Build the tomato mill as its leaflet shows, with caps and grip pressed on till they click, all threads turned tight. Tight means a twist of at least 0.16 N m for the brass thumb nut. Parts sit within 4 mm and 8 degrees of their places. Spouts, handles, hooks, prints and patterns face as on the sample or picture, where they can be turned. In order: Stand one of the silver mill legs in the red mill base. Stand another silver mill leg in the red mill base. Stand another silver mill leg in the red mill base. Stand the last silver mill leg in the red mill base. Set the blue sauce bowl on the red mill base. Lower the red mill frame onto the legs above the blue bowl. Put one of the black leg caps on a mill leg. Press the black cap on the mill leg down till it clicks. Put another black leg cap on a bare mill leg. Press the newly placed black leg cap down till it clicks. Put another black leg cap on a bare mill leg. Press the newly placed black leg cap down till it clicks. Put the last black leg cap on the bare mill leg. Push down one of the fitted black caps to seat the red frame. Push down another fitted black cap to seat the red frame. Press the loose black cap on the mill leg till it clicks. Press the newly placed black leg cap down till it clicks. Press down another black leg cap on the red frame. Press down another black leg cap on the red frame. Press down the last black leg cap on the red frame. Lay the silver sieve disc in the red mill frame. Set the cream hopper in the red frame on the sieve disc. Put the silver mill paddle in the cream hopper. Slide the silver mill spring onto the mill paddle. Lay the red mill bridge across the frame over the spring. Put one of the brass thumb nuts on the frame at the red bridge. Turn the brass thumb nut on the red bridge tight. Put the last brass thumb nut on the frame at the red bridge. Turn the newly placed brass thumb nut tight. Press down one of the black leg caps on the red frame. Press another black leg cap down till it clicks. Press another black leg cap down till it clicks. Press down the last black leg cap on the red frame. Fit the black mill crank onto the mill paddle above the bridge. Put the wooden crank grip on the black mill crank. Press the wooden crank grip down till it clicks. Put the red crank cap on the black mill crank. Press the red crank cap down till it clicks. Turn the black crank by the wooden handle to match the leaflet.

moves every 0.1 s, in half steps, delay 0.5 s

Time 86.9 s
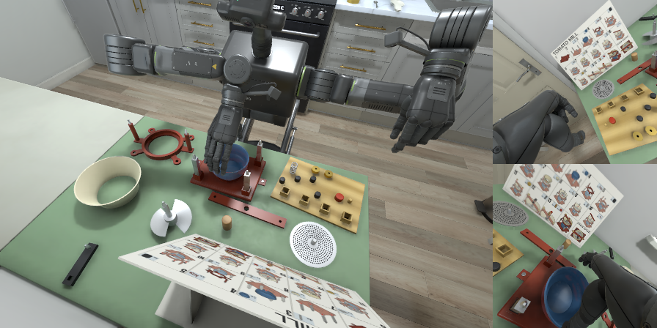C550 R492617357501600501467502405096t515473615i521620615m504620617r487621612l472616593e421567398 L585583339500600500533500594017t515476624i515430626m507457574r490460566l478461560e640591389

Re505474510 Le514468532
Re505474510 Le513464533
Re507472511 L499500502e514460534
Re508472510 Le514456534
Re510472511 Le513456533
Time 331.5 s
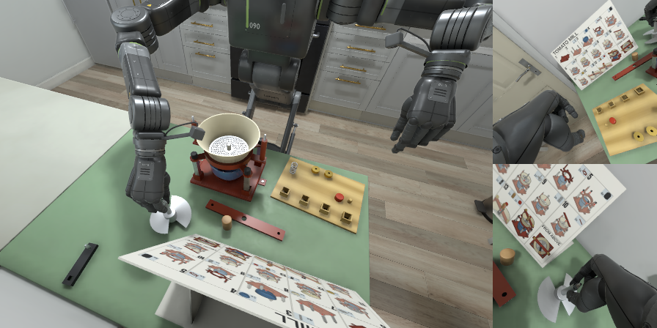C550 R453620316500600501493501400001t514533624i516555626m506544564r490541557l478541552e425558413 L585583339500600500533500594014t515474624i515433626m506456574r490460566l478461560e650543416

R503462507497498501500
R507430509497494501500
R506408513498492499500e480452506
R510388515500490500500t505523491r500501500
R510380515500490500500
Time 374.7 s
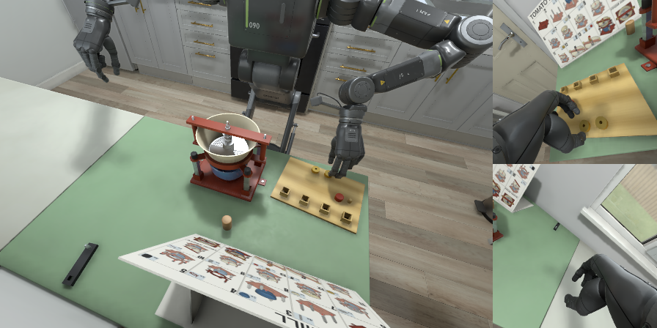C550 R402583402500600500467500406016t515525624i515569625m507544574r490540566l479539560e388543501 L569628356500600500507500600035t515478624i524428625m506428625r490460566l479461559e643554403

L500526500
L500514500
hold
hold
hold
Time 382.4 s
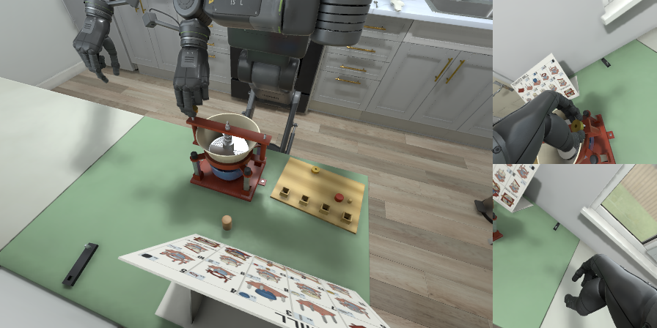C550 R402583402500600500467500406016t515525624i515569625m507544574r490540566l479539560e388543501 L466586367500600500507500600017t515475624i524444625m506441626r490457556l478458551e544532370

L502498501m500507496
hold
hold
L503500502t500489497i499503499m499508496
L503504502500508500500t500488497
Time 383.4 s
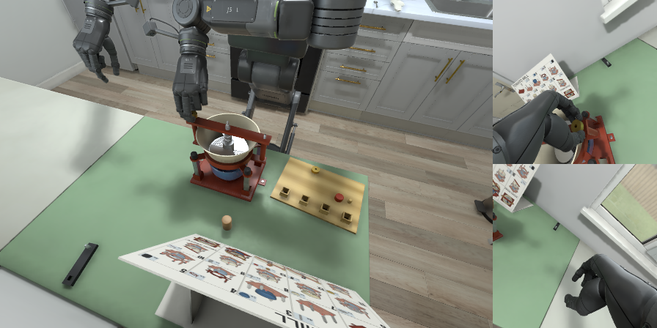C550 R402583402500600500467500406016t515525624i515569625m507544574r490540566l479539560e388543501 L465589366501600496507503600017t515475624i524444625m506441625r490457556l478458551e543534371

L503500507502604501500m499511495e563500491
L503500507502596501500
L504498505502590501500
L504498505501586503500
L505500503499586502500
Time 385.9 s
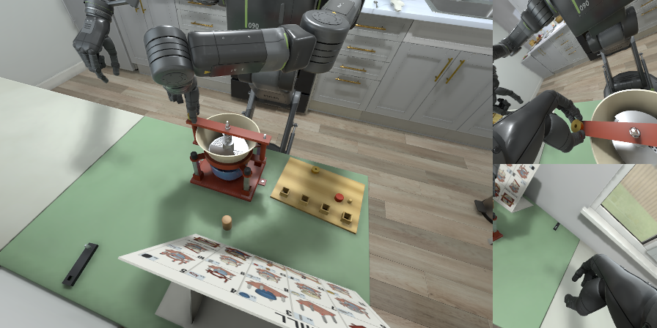C550 R402583402500600500467500406016t515525624i515569625m507544574r490540566l479539560e388543501 L466590368500600502521502402017t515475624i524444625m506441625r490457556l478458551e538545372

L502498504501392503500t500499500i499487499m500490500r500502507l500501503e587466483
L501496503501398503500i499497500m500498500l501502505e568438492
L502496504501406503500t500497500i500502501m500502501r500500503
L502498504501412503500i500504501r500500502e524418507
L502498504501420503500r500500502l500500502
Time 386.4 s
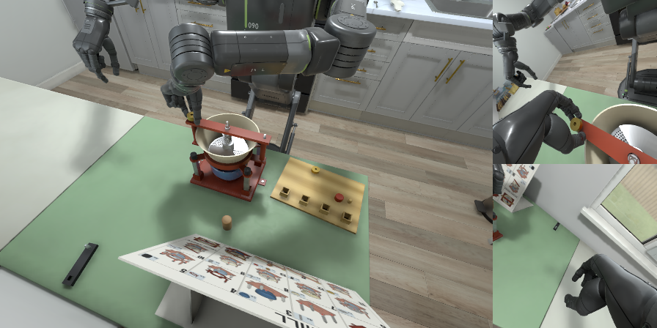C550 R402583402500600500467500406016t515525624i515569625m507544574r490540566l479539560e388543501 L466591367501600499564499423028t515479624i524437625m506435625r490457557l478458552e553545367

L503498502502420501500e489442510
Re498500499 L502498501502418501500e484488504
L502498501500414500500r500501501e475518499
L501498498500406500500
L501496498500396500500
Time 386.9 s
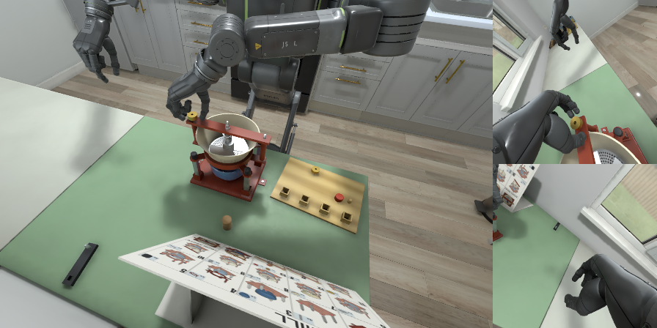C550 R402583402500600500467500406016t515525624i515569625m507544574r490540566l479539560e388543501 L466591367500600499600500494035t515478624i523427625m506428625r490459564l479461558e568532365

L500496500500388500500
L500496500498386499500e399490528
L502496501498386499500
L502496501498386499500e403534530
L503498502500384500500
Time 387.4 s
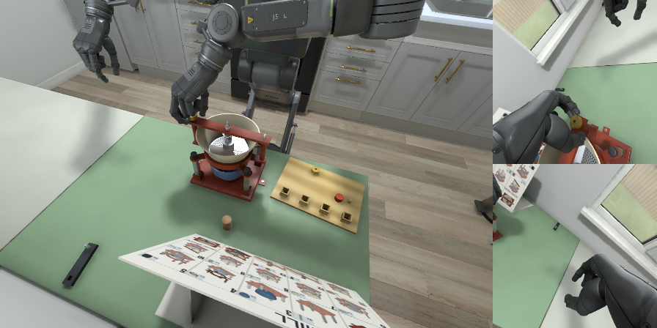C550 R402583402500600500467500406016t515525624i515569625m507544574r490540566l479539560e388542501 L467591367500600500581499559034t515478624i523429626m506428625r490460566l478461559e563527366

L503502502501388498500
L503500502501418498500
L502498504500460500500
hold
L504498500500500500500
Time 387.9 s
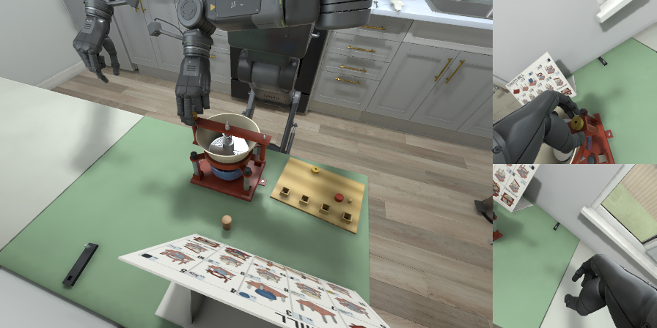C550 R402583402500600500467500406016t515525624i515569625m507544574r490540566l479539560e388543501 L466590367499600500500500600034t515478624i523429626m506428625r490460566l478461559e542528372

hold
hold
hold
L502498501500502500500t500499500i500502500m500502500
L502498501500504500500t500494500i500505500m500505500
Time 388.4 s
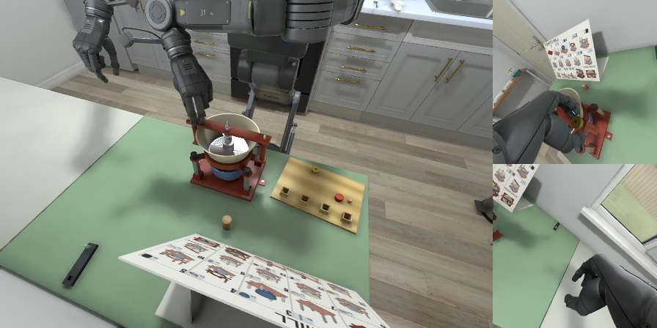C550 R402583402500600500467500406016t515525624i515569625m507544574r490540566l479539560e388543500 L466590367500600500448500585034t515478624i523429626m506428625r490460566l478461559e531534377

L504498500500508500500t500490500i500505500m500505500
L504498500500510500500t500496500i500505500m500505500
L504498500500516500500t500496500i500505500m500505500
L502498501499526502500t500501500i500501500m500501500
L502498501499558502500t501494499i500503499m500502499r500500499l501500499
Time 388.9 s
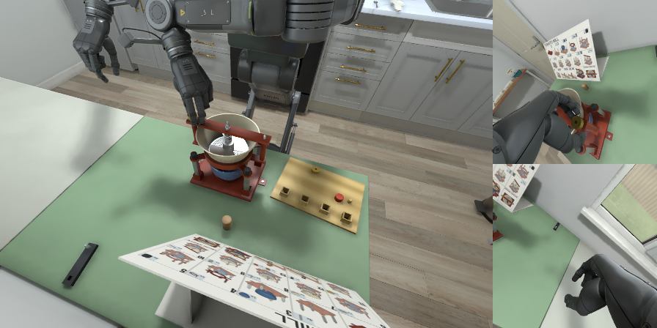C550 R402583402500600500467500406016t515525624i515569625m507544574r490540566l479539560e388543501 L466591367500600500448500585034t515478624i523429626m506429625r490460566l478461559e531534377

L502498501502588501500t501487497i499506498m500504498r500500497l501500497
L504498500500606500500t501483495i499508497m500507497e584506462
L504498500500610500500t501485495r500500497
L502498501500610500500t500484495i499509498m500508497r500500497l501500498
L502496501502612501500t500485495i499509498l501500498
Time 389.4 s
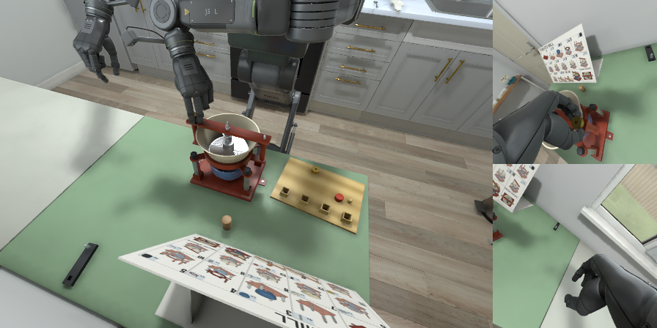C550 R402583402500600500467500406016t515525624i515569625m507544574r490540566l479539560e388543501 L466591367500600500458500591021t515471624i523435626m506436625r490460566l478461559e533533375

L502496501502612501500r500500497l500500498
L502498501501612503500r500500497l500500498e578518486
L502498501499604502500
L502498501499596502500i498511497m500506498r500499497l500499498
L502496501500592500500
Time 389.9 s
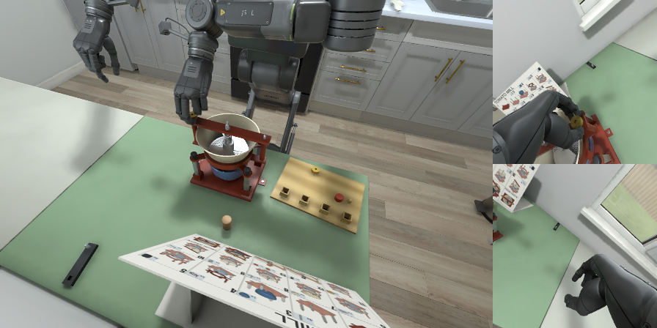C550 R402583402500600500467500406016t515525624i515569625m507544574r490540566l479539560e388543501 L466591367501600500538500593017t516468624i524436625m506436625r490460562l479461556e552534367

L502498501502592501500
L502498501501590503500i499509497m500507497r500499499l500499499
L502498501499598502500
L502498501499604502500
L501498503500610500500r499499499l500499499
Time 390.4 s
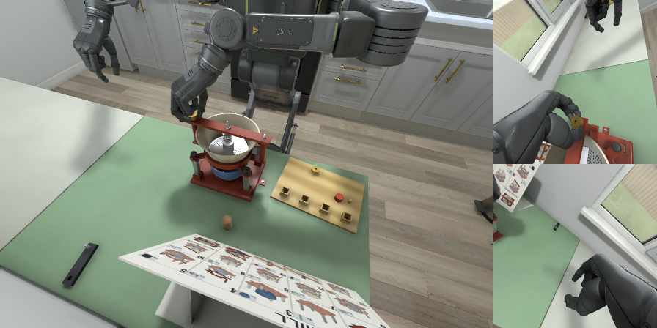C550 R402583402500600500467500406016t515525624i515569625m507544574r490540566l479539560e388542501 L466591367501600500595499530017t516469624i524436626m506437625r490460559l479460553e568538364

L502498504500612500500
L502498504500612500500
L505498503500608500500e382468541
L503496502499576502500
L503496502499536502500
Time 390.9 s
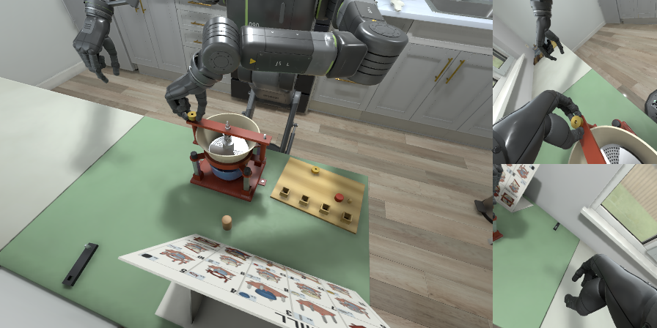C550 R402583402500600500467500406016t515525624i515569625m507544574r490540566l479539560e388542501 L466591366500600500589500454017t516469624i524436625m506437625r490459557l478459552e562548365

hold
L506496501498502499500
hold
hold
L502496501500498500500t501487496i499506498m500506498r500499500
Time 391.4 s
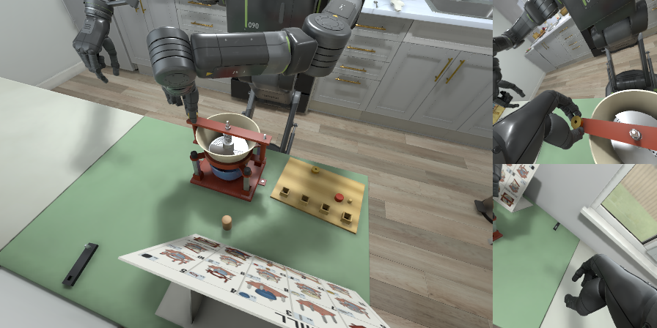C550 R401584402500600500467500406016t515525624i515569625m507544574r490540566l479539560e388543501 L466591367500600501524501403017t516469624i524436625m506437625r490458556l478458551e538546372

L503496502500494500500t500495499i499502499m500502499
L503496502500488500500t500501500i500499500m500499500r500501500e513494494
L503496502500476500500t500501500i500499500m500499500r500501500
L503498499500446500500t500501500i500498500m500498500
L503498499499414502500t501502500i500498500m500498500
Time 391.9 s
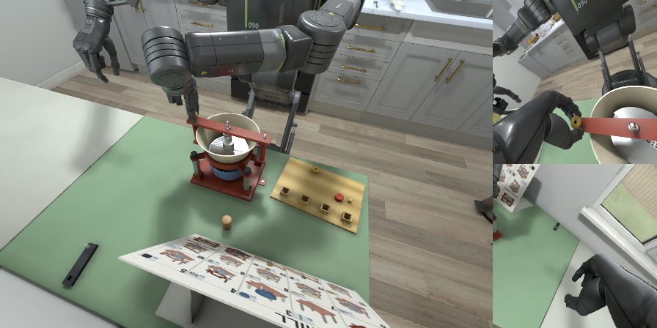C550 R402583402500600500467500405016t515525624i515569625m507544574r490540566l479539560e388543501 L466591367500600500520500402017t515469624i524437625m506437625r490458556l478458551e537546373

L504498500499392502500t501505500i500495500m500495500r500500501l500500501e617494465
L503496502499386502500t501507500i500495500m500495500r500501502l500502503
L503496502500392500500t502506500i499496500m500496500r500501506l501503504e588458485
L502498504501400503500m500497500r500501505l501501503e562438493
L501498503501408503500t501501500l501502503
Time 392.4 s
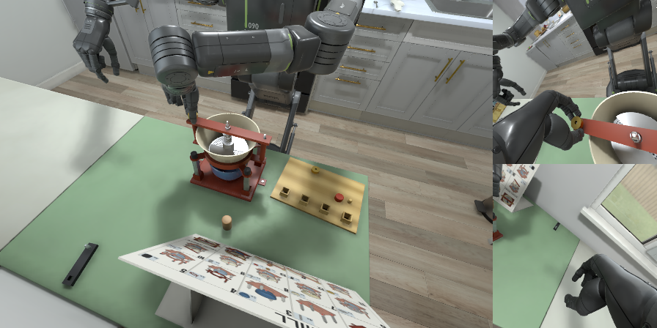C550 R402584402500600500467500406016t515525624i515569625m507544574r490540566l479539560e388543501 L466591367501600500536500407021t514471624i524435625m506435625r490458556l478458551e543546370

L501498503501416503500t500499500r500500502l501502503
L502498501502420501500r500500502l501502503
L503498502502420501500r500500502l500500502e492456509
L503498502500416500500r500500502e482494503
L502498501500414500500r500500502l500499501e471522499
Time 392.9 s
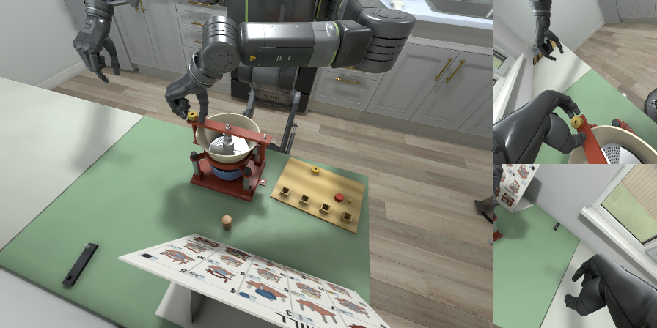C550 R402583402500600500467500405016t515525624i515569625m507544574r490540566l479539560e388543501 L466591367501600499595499469034t515479624i524429625m506429625r490460561l478460555e565539364

L500498500500402500500r500500502
L500498500499392502500l500500501
L500494500499388502500
L502496501500386500500e401488529
L503496499500384500500
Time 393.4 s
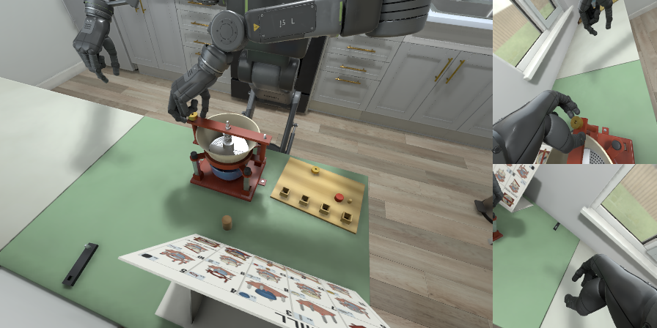C550 R402584402500600500467500406016t515525624i515569625m507544574r490540566l479539560e388543501 L467591367501600500594499535034t515478624i524429625m506428625r490460564l479462558e567527366

L503498499498384499500e400528534
L502500501501384498500
L503500502501392498500
L503498502501428498500
hold
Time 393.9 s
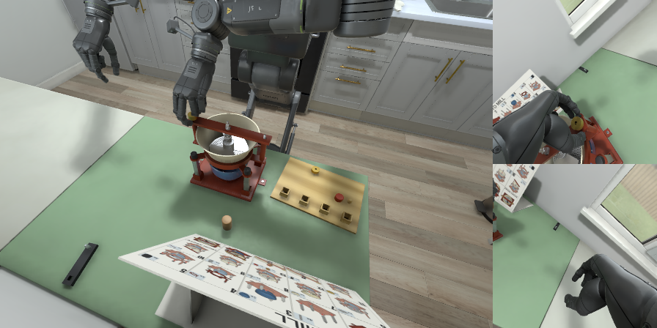C550 R402583402500600500467500406016t515525624i515569625m507544574r490540566l479539560e388543501 L466591367499600501534500594034t515478624i524429625m506428625r490460566l478461559e551528369

L503498502500494500500
hold
hold
L502498501500502500500t500495500i500505500m500505500
L502498501500504500500t500490500i500510500m500510500
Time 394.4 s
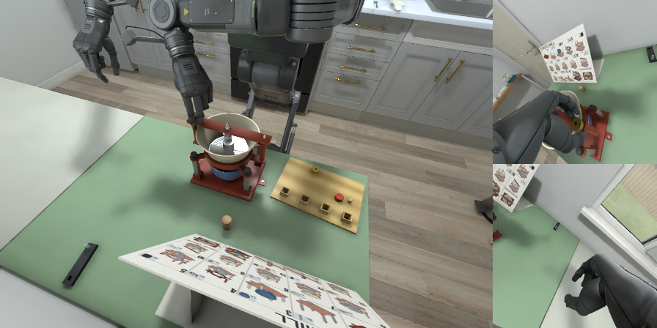C550 R402584402500600500467500406016t515525624i515569625m507544574r490540566l479539560e388543501 L466590367500600500450500587034t515478624i524429625m506428625r490460566l478461559e531534376

L502498501500506500500t500496500i500502500m500501500
L504498500500510500500i500501500m500501500
L504498500500516500500t500502500i500503500m500503500
L503498499500528500500t501494498i500505499m500504499
L502498501500556500500t501487497i499507498m500506498r500500497l501499498
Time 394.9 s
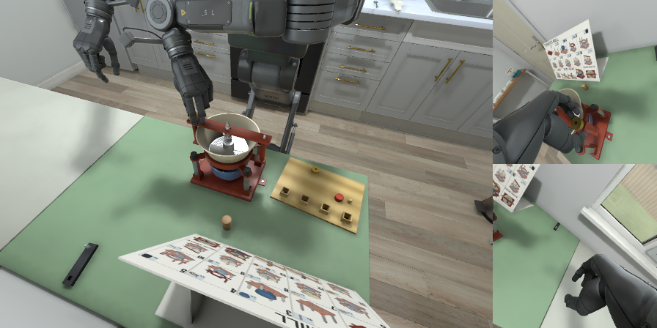C550 R402583402500600500467500405016t515525624i515569625m507544574r490540566l479539560e388543501 L466590367500600500448500586033t515477624i524429625m506429625r490460566l478461559e531534377

L502498501500586500500t502482495i499508497m500507497l501499497
L504498500500606500500t501484496r500500497e584502462
L504498500500612500500r500500497l501499498
L503498499502612501500r500500497l501499498
L502496501502612501500l500500498
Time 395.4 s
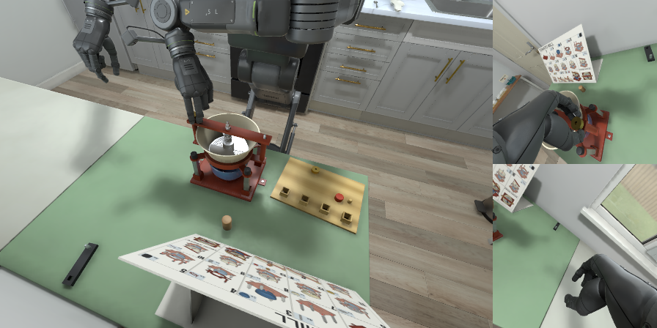C550 R402583402500600500467500406016t515525624i515569625m507544574r490540566l479539560e388543501 L466591367500600500459500591021t515473624i524436625m506436625r490460566l478461559e533534375

L503498499502612501500r500500497l500500498e589512481
L503498499499612502500
L503498499501604503500r500499497l500499498
L502498501501596503500
L502496501502592501500
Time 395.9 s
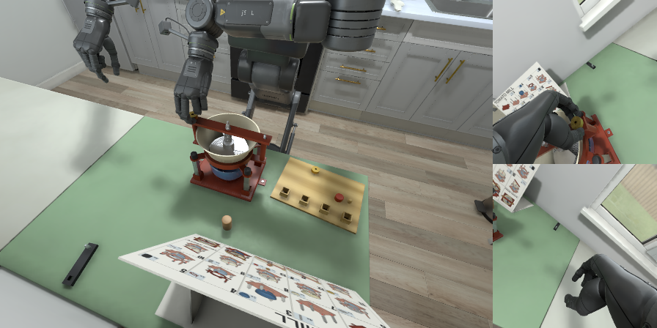C550 R402583402500600500467500405016t515525624i515569625m507544574r490540566l479539560e388543501 L466591367501600500538500592017t516470624i524437625m507438624r490460561l479460555e552534367

L502498501502590501500i498508498r500499499l500499498
L501498498502590501500
L503498499500596500500
L502498501499604502500t499486496r499499499
L502498501499610502500
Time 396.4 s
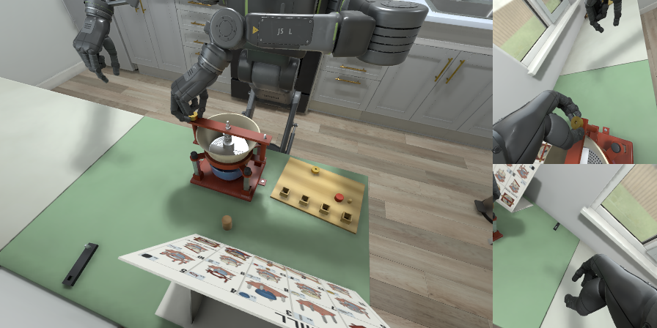C550 R402583402500600500467500406016t515525624i515569625m507544574r490540566l479539560e388543501 L466591367500600500596500530017t516470624i524437625m507437624r490459558l478459553e568538364

L502498501499612502500
L502498501500612500500
L503498502500608500500e379466542
L503496502500576500500
L503496502497536501500
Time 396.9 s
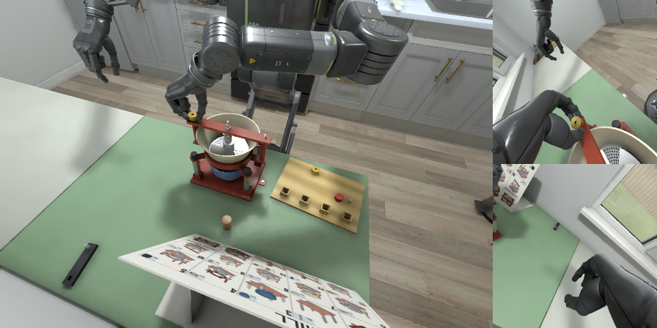C550 R402583402500600500467500406016t515525624i515569625m507544574r490540566l479539560e388543501 L466591367501600500589499454017t516469624i523436625m507437624r490458557l478458551e562548365

hold
L504496500
hold
Lt500488496i499507498m499505498r500499500
L502496501500498500500t500495498i500503499m500502499
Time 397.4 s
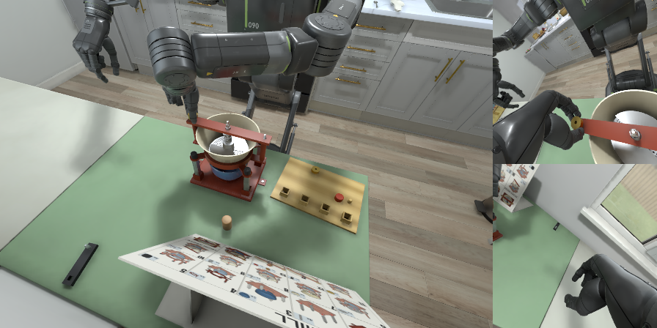C550 R401583402500600500467500406016t515525624i515569625m507544574r490540566l479539560e388542501 L466591367500600501524501403018t515470624i523437625m507437624r490458556l478458551e538546372

L502496501500496500500t500501500i500499500m500499500r500501500
L502498501500490500500t500501500r500501500
L503498502500482500500t500501500i500498500m500498500e518496490
L504498500500452500500t500502500i500498500m500498500
L503498499500418500500t500504500i500495500m500495500
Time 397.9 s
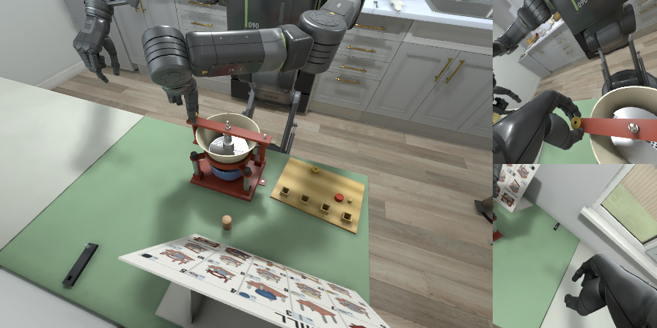C550 R402583402500600500467500405016t515525624i515569625m507544574r490540566l479539560e388542501 L466591367500600500520500402018t515470624i523437625m506437624r490458556l478458551e537546373

L504498500499394502500t500506500i500495500m500494500r500502503l500501501e613496463
L503498502499386502500i500496500r500501506l501502505
L503496502501392503500t501503500r500501505l500502504
L501496505501400503500i500499500l501501506e565442493
L501496503501406503500r500500502
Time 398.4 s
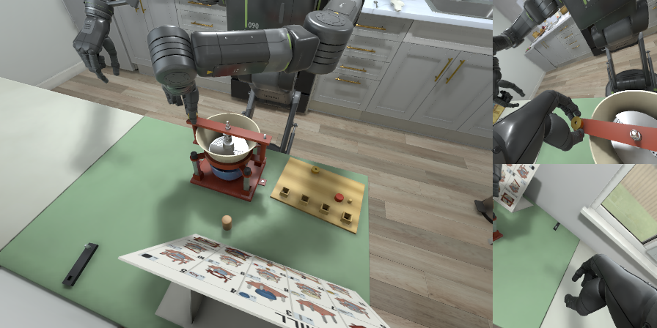C550 R402584402500600500467500406016t515525624i515569625m507544574r490540566l479539560e388543501 L466591367501600500534500406023t515472624i524434625m506435625r490458556l478458551e542545370

L502496504502412501500r500500502l501500504e524412507
L503500502502418501500r500500502l500500502
Re500500500 L503498502500420500500r500500502e491442511
L502498501500418500500t500499500r500500502l500500501e486492503
L502498501500414500500r500500502e476526497
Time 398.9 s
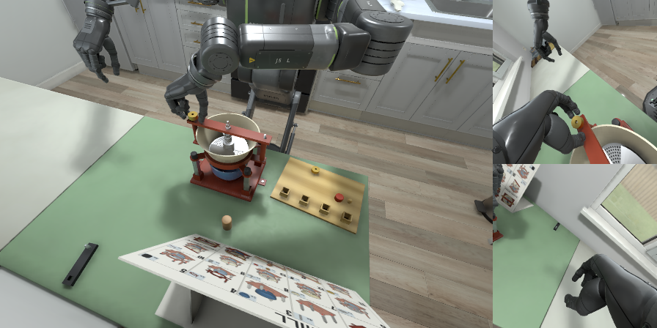C550 R402583402500600500467500405016t515525624i515569625m507544574r490540566l479539560e388543501 L466591367501600500594499465034t515478624i524429625m506429625r490460562l478460555e565540364

L500498500499406502500
L500496500499396502500
L500496500499388502500e413484520
L500496500500386500500
L503498499500384500500
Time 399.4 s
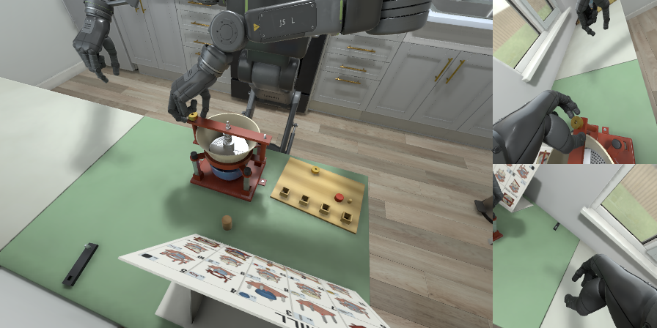C550 R402583402500600500467500406016t515525624i515569625m507544574r490540566l479539560e388543501 L467591367501600500594499533034t515478624i524429625m506429625r490460565l478461559e566526366

L502496501500384500500e400536531
L503498502501386498500
L503500502501388498500
L503500502501418498500
hold
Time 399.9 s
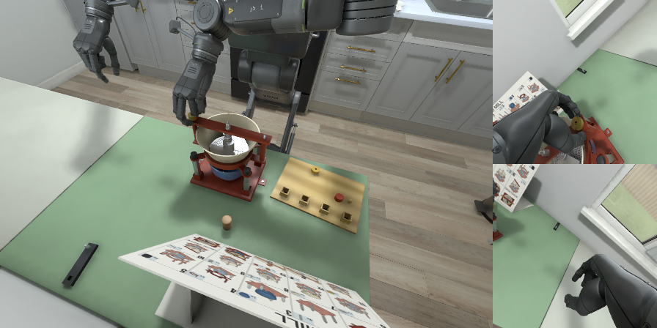C550 R402584402500600500467500406016t515525624i515569625m507544574r490540566l479539560e388543501 L466591367500600500538500593033t515477624i524429625m506429625r490460566l478461560e552527369

L503498502500490500500
hold
hold
L502498501500502500500t500496500i500504500m500503500
L502498501500504500500t500491500i500510500m500509500
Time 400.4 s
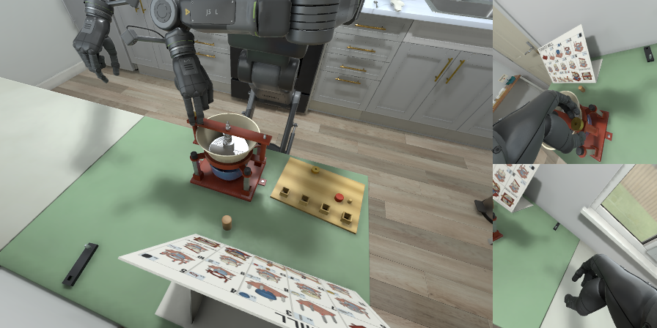C550 R402584402500600500467500406016t515525624i515569625m507544574r490540566l479539560e388543501 L466591367500600500452500588033t515477624i524429625m506429625r490460566l478461560e532535376

L503498499500508500500t500498500i500501500m500501500
L503498499500510500500t500492498i499503499m500503499r500500498l500500498
L503498499500516500500t500502500i500503500m500502500r500500501l501500500
L503498502500526500500i500504500r500500501
L504498500500558500500i501504501m500503501r500500501
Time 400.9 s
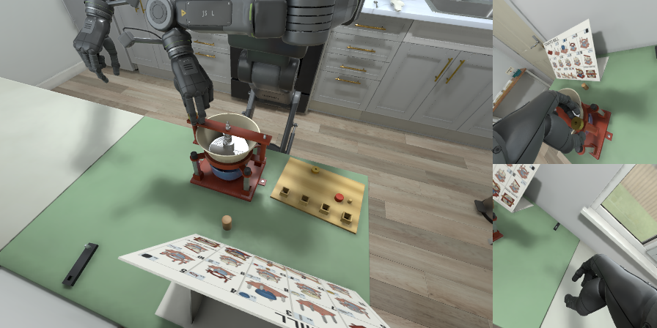C550 R402583402500600500467500405016t515525624i515569625m507544574r490540566l479539560e388543501 L466591367500600500448500585032t515477624i524430625m506429625r490460566l478461560e531535376

L503498499500588500500t500498500i500501500m500499500
L502496501500606500500t500492499i499503499m500501499r500500498l500500499e582486465
L503496502500612500500t501486497i499505498m500504498r500500497l500500497
L503498502500612500500t501484495i499507497m500506497e595494471
L504498500502612501500r500500497
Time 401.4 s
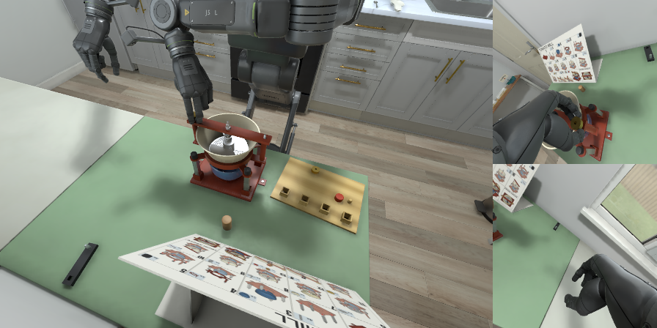C550 R402583402500600500467500406016t515525624i515569625m507544574r490540566l479539560e388543501 L466591367500600500458500591022t515473624i524437625m506436625r490460566l479461559e533534375

L503498499502612501500t500485496i499509498m499508498r500500497l501500498
L503498499502610501500l501499498e574516486
L503498499501602503500r500500497l501499498e554506493
L503498499501594503500l500500498
L501498498502588501500t499485495r500499497l500500498
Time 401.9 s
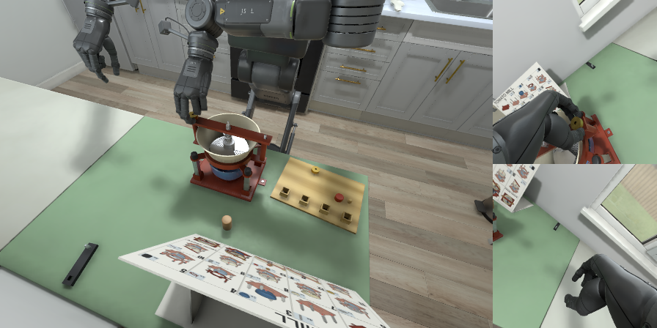C550 R402583402500600500467500405016t515525624i515569625m507544574r490540566l479539560e388543501 L466591367501600500538500592018t516470624i524438625m506437624r490460564l479461557e552532368

L501498498502586501500
L501498498502586501500r500499498l500499498e482538499
L503498499502590501500
L503498499500596500500r500499498
L502498501501602498500
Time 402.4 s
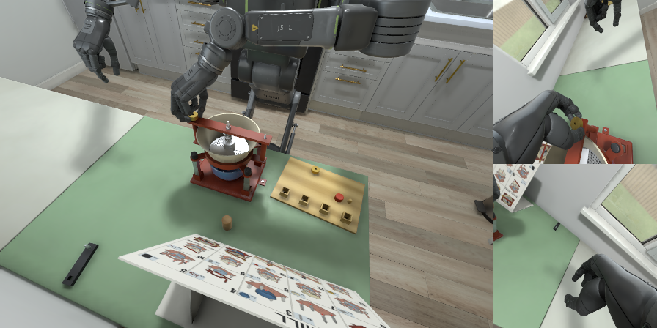C550 R402583402500600500467500406016t515525624i515569625m507544574r490540566l479539560e388543501 L466591367500600500596500529017t516470624i524439626m506437625r490460560l479460554e568534364

L502498501501610498500l500499499e403518521
L502498501500612500500t499485495r499499499
L502498501502614501500e372486542
L502498504502586501500e396478538
L502496504500548500500
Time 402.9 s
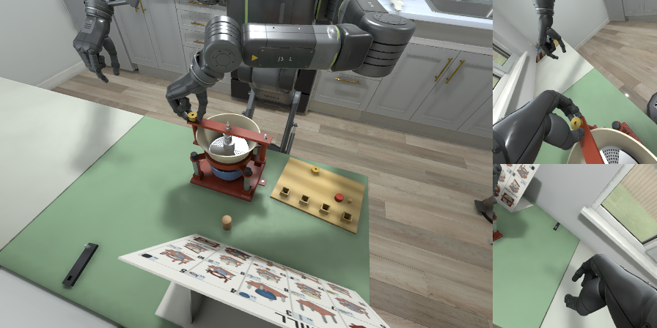C550 R402583402500600500467500406016t515525624i515569625m507544574r490540566l479539560e388543501 L466590367500600500591500458017t516470624i524439626m506437625r490459557l479459552e564544364

hold
hold
L502498501
hold
hold
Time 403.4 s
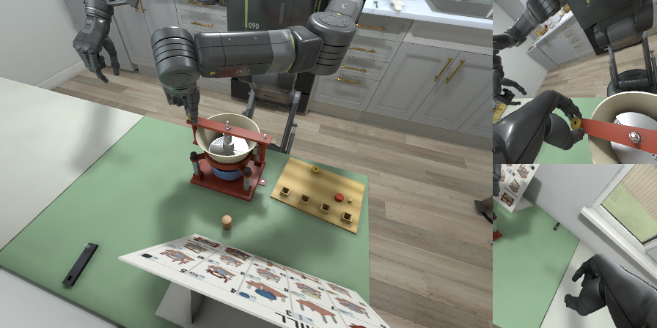C550 R402584402500600500467500406016t515525624i515569625m507544574r490540566l479539560e388543501 L466591367500600501526501403016t516470624i524439626m506437625r490458556l478458551e539545371

hold
Lt498486496i498506498r500499500
L502498501500498500500t499493499i499503499m500503499
L502498501500494500500t501500500i501500500m500499500r500501500
L502498501500488500500t500501500i501499500r500501500
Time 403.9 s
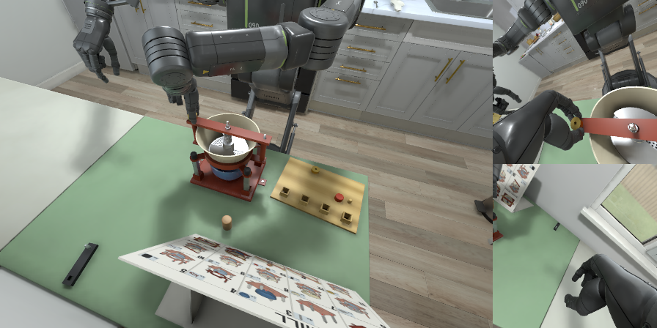C550 R402583402500600500467500405016t515525624i515569625m507544574r490540566l479539560e388543501 L466591367500600500520501402016t516470624i524440625m506438625r490458556l478458551e537544372

L503498502500478500500t500501500i500498500m500498500
L504498500498446499500t500502500i499498500m500498500
L503498499498414499500t500503500i500496500m500497500e595496466
L504498500500392500500t500506499i500490499m500494500r500502502l500501501
L503496502501388503500i500490499r500501506l501502505e606470475
